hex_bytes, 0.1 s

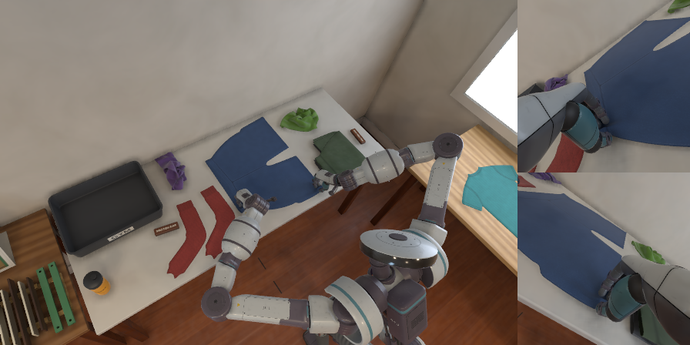R 463 1525 907, 0 100 0, -56 0 83, 14, tips 21 42 154, 30 76 155, 6 76 154. L 54 1524 776, -1 100 0, 56 1 -83, 19, tips 22 -37 153, 30 -76 155, 6 -77 155. Base. Camera 1546, 7 84 54, 100 -8 0

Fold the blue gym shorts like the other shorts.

7FA80B805800800800F788028178018007EE8018007EF8018017F67FE800800800EBD8047E48028008147FB800818801800800800
